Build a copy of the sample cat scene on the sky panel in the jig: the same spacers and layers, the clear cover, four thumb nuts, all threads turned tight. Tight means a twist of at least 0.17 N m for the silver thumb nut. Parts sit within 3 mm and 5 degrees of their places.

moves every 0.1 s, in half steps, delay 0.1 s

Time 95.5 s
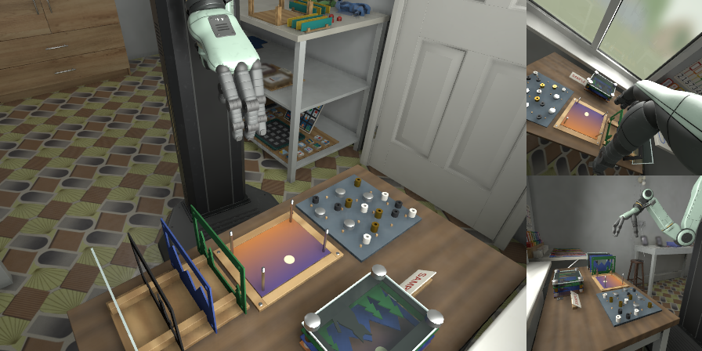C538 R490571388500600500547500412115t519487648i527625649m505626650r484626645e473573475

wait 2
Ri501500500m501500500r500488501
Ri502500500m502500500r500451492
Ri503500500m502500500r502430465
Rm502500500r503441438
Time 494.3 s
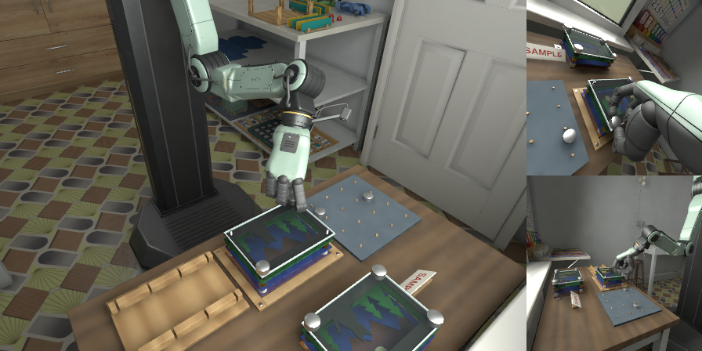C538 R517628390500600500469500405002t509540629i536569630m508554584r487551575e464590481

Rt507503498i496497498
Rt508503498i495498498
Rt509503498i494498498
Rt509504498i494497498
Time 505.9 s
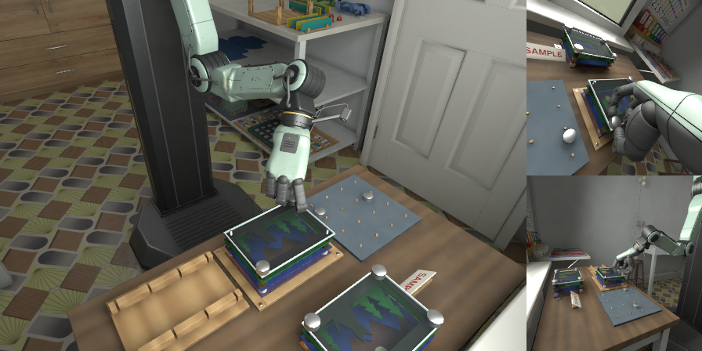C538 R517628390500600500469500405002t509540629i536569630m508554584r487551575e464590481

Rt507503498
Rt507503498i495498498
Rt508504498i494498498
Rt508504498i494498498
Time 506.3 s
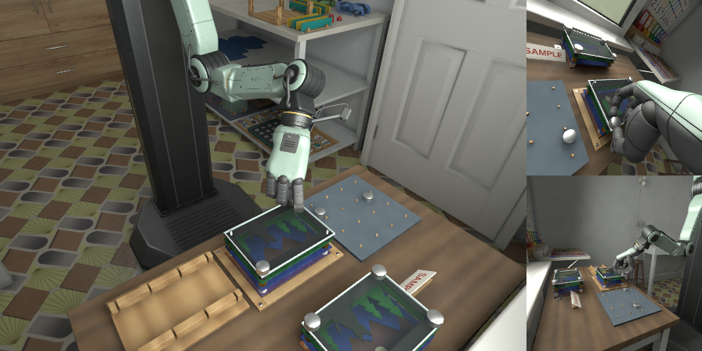C538 R517628390500600500469500405005t512538629i533571631m508554584r487551575e464590481

Rt509504498i495497498
Rt508505497i496496497
hold
Rt502499499i498501500
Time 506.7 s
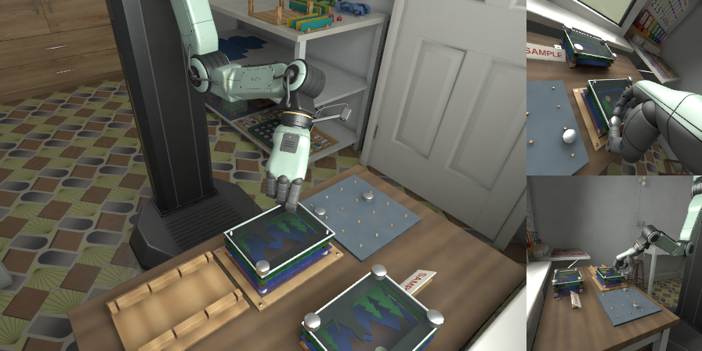C538 R516628390500600500469500405008t520536629i526575631m508554584r487551575e464590481

Rt501498499i499504500
Rt500497499i500504500
Rt496499500i504502500
Rt491500500i510499500
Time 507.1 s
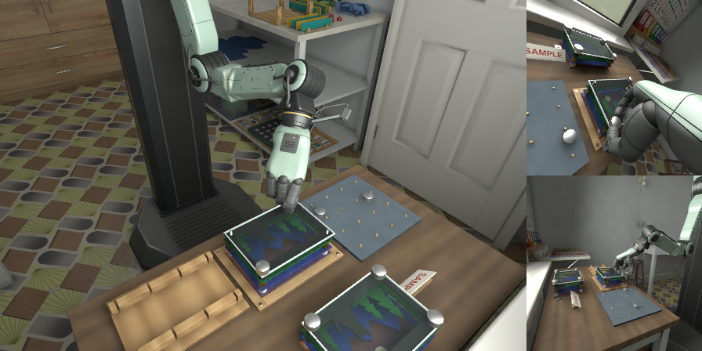C538 R517628390500600500469500405012t522534628i524578631m508554584r487551575e464590481

Rt487503500i513496500
Rt488504500i510495500
Rt495505500i504494499
Rt501507500i498493499
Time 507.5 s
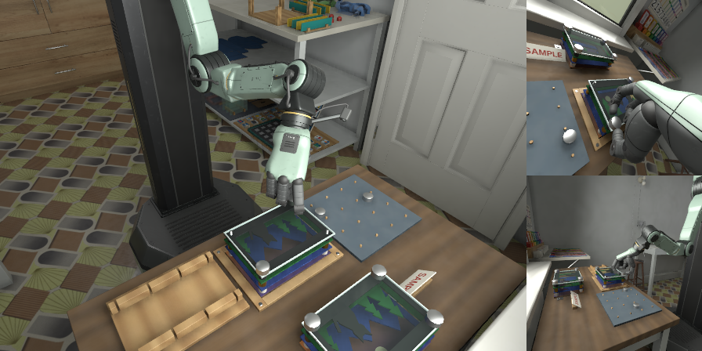C538 R517628389500600500469500405009t509536628i537575631m508554584r487551575e464590481

Rt505508499i495492498
Rt506506499
hold
Rt506504498i497497498
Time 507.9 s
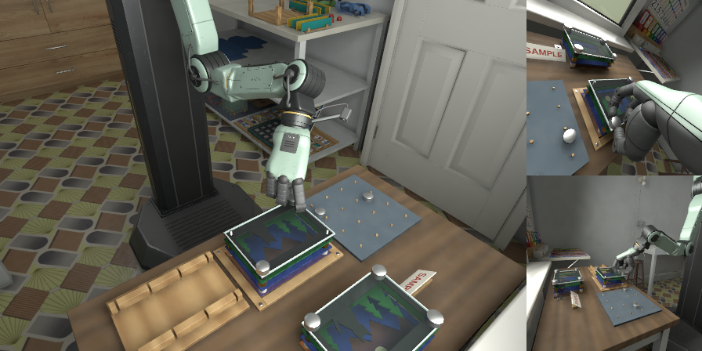C538 R517628390500600500469500405002t509540629i535569630m508554584r487551575e464590481

Rt507503498i496498498
Rt508503498i494498498
Rt509503498i494498498
Rt509504498i494497498
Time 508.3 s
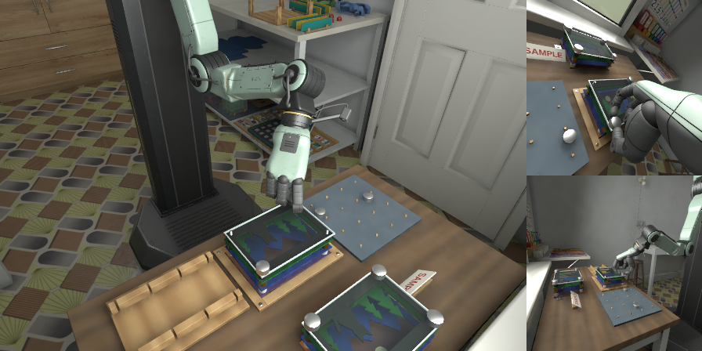C538 R517628390500600500469500405005t513538629i532572631m508554584r487551575e464590481

Rt508504497i495496497
Rt507505497
Rt503499499i498500499
Rt502498499i500503500
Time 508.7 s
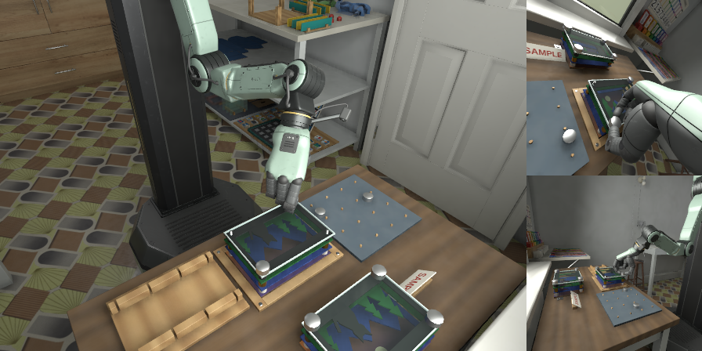C538 R516628390500600500469500405009t521536629i524575631m508554584r487551575e464590481

Rt501497499i500504500
Rt499498500i503503500
Rt492500500i507500500
Rt487502500i511497500
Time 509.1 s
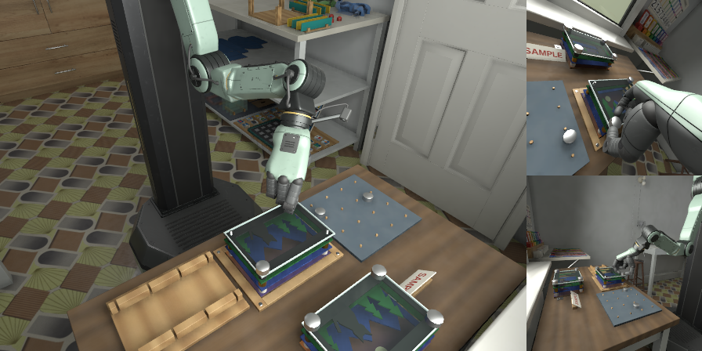C538 R517628389500600500469500405014t522533628i525579631m508554584r487551575e464590481

Rt487504500i512494500
Rt493505500i507494500
Rt499506500i500494499
Rt504508499i496493498
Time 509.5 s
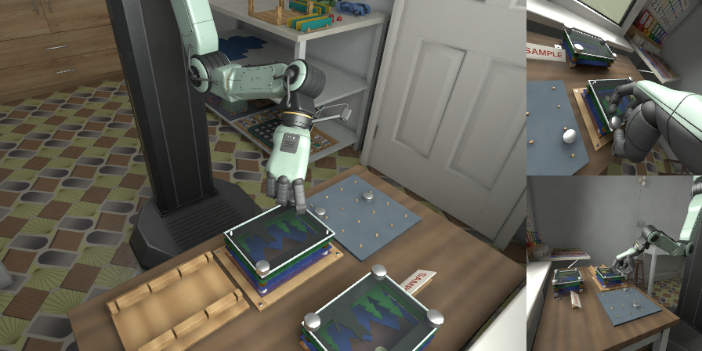C538 R517628389500600500469500405007t508537628i538573631m508554584r487551575e464590481

Rt505508499i495493498
Rt506505499i497496499
hold
Rt506504498i497497498
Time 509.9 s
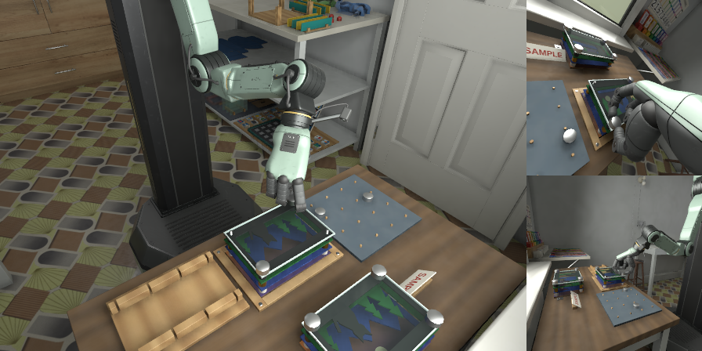C538 R517628390500600500469500405002t509540629i535569630m508554584r487551575e464590481

R501502498t506504498i496498498
Rt507503498i495498498
Rt507504498
Rt507504498i496497498
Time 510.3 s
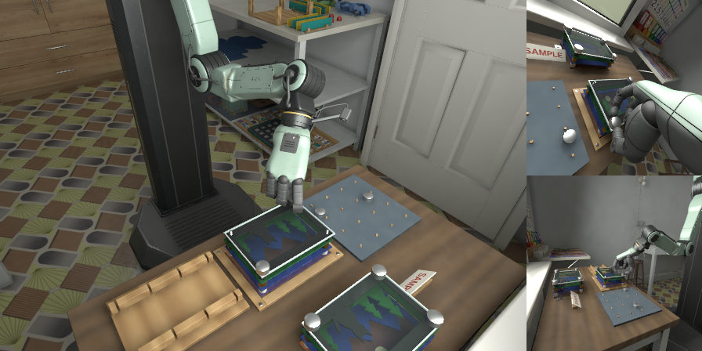C538 R517628390500600500469500405005t512538629i532571631m508554584r487551575e464590481

Rt507505498
Ri497496498
Rt501499499i499502499
Rt500498499i501505500
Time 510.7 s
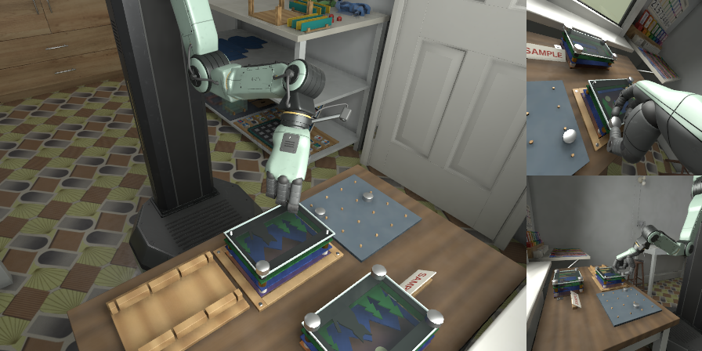C538 R517628390500600500469500405008t517537629i528573631m508554584r487551575e464590481

Rt499498499i502504500
Rt496499500i504502500
Rt493501500i507498500
Rt491503500i508496500
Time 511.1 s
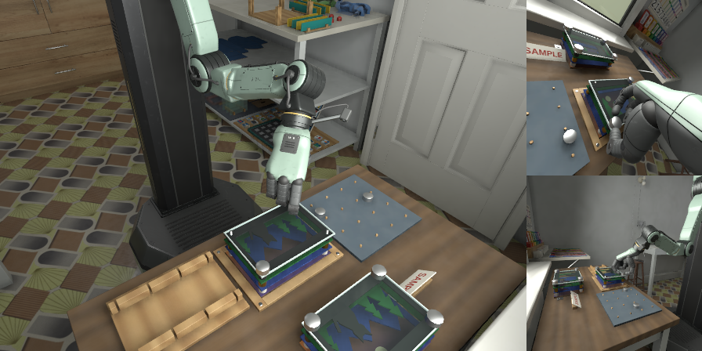C538 R517628389500600500469500405012t516534629i530578631m508554584r487551575e464590481

Rt494504500i506495500
Rt498505499i501495499
Rt503507499i497493498
Rt505508499i495493498
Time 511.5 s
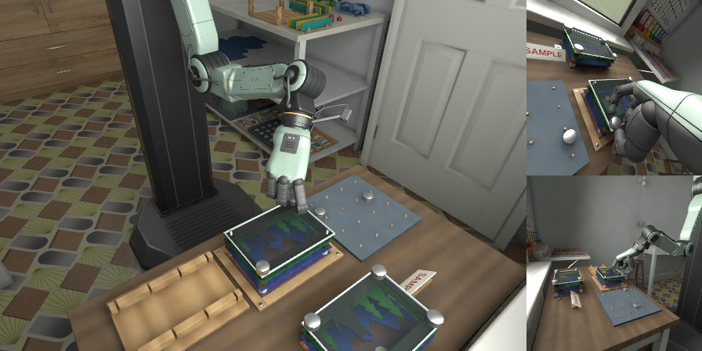C538 R517628389500600500469500405006t507538629i538573631m508554584r487551575e464590481

Rt506506499
hold
hold
Rt505504498
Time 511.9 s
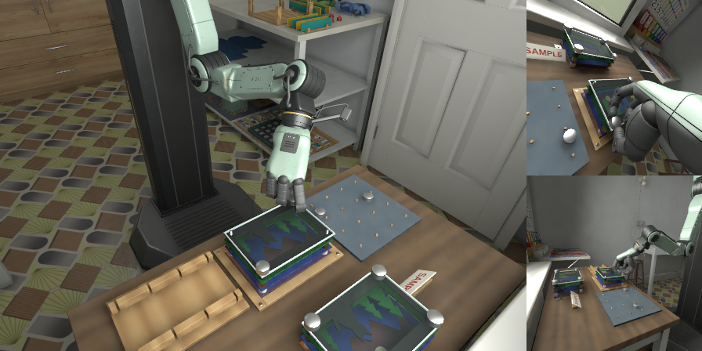C538 R517628390500600500469500405002t509540629i535569630m508554584r487551575e464590481

Ri497497498
Rt505504498
hold
Rt505505498i498497498
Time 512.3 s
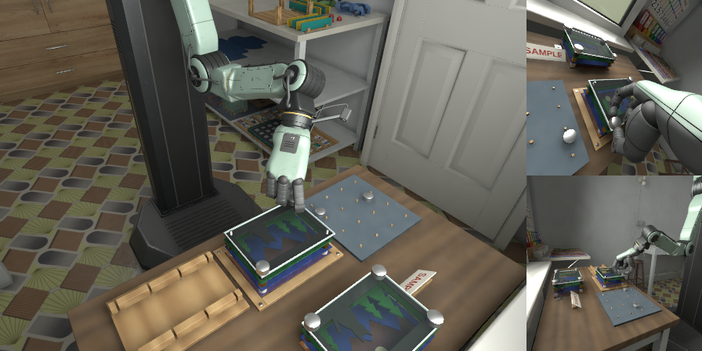C538 R517628390500600500469500405003t511539629i534570630m508554584r487551575e464590481

hold
Rt503505498
Rt500502499i500500499
Rt498498499i502504500
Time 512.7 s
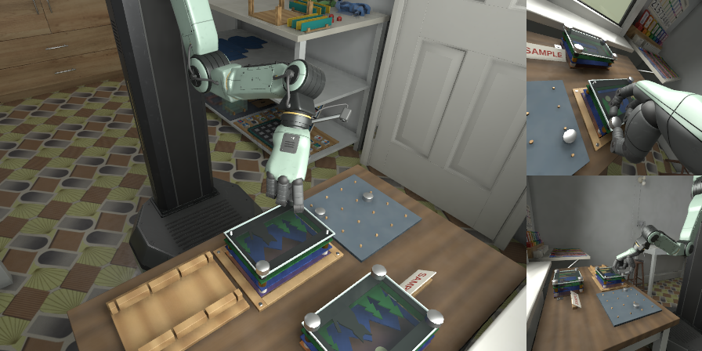C538 R517628390500600500469500405004t512538629i534570630m508554584r487551575e464590481

Ri502505501
Rt502497500i499505501
Rt507497500i494505500
Rt511497500i491504500
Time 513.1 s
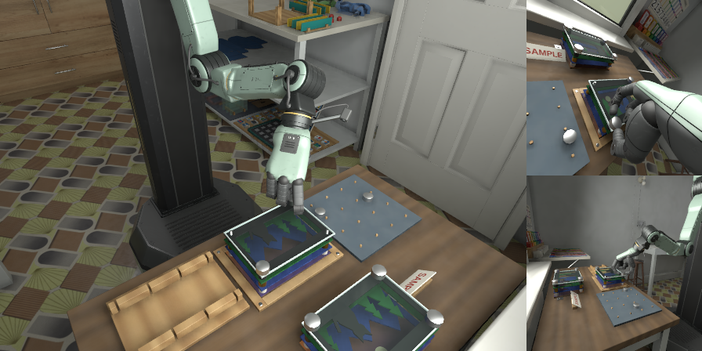C538 R517628389500600500469500405010t511536628i534576631m508554584r487551575e464590481

Rt510498500i491503500
Rt499500500i500501500m500500501
Rt501499501i497502500m500499505r500498504
Rt501499500
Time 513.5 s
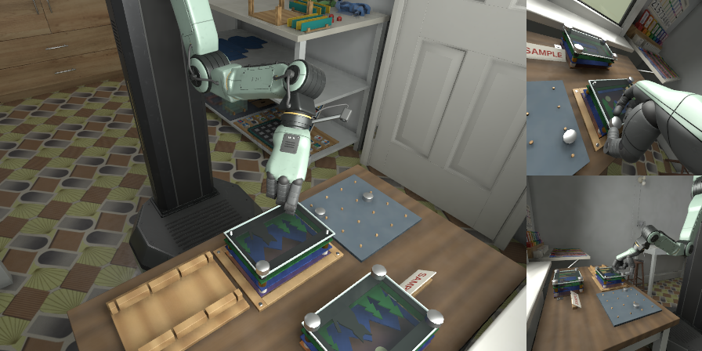C538 R517628389500600500469500405014t519533628i527580631m508554585r487551575e464590481

Rt504498500i497501500
Rt502500500i499499500r500499501
R497500501
hold
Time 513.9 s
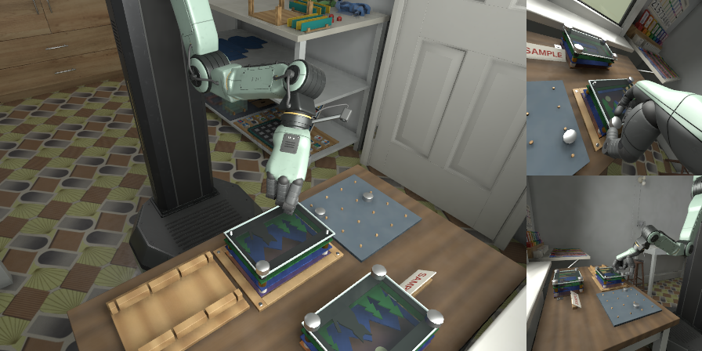C538 R517628389500600500469500405015t522532629i523580631m508553589r487549579e464590481

R497500501
hold
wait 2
Rt500503500i500496500
Rt500505500i500495500
